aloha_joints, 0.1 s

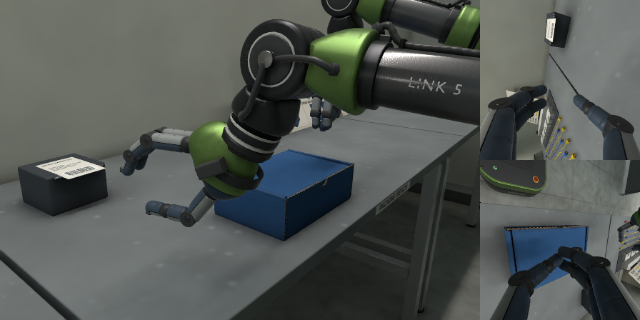R joints -11 17 90 -6 -107 -88, 545 -65 163, -7 56 -83, -10 82 56, 0, tips 0 -4 145, 12 6 146, -12 4 147. L joints 7 -7 103 -5 -70 13, 579 316 137, 86 30 -41, -38 -14 -91, 40, tips 0 29 145, 12 -28 147, -12 -28 147. Torso joints 692. Base. Camera 191 593 317, 62 -73 -30, -76 -65 1
[0.116, -0.127, 1.794, -0.096, -1.221, 0.229, 0.31, 0.000, 0.029, 0.145, 0.012, -0.028, 0.147, -0.012, -0.028, 0.147, -0.189, 0.289, 1.575, -0.109, -1.873, -1.538, 0.00, 0.000, -0.004, 0.145, 0.012, 0.006, 0.146, -0.012, 0.004, 0.147, 0.692, 0.000, 0.000, 0.000]

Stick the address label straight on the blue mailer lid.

[0.120, -0.116, 1.777, -0.093, -1.220, 0.226, 0.31, 0.000, 0.029, 0.145, 0.012, -0.028, 0.147, -0.012, -0.028, 0.146, -0.191, 0.300, 1.554, -0.110, -1.867, -1.536, 0.00, 0.000, -0.002, 0.144, 0.012, 0.005, 0.146, -0.012, 0.002, 0.146, 0.692, 0.022, 0.015, -0.042]
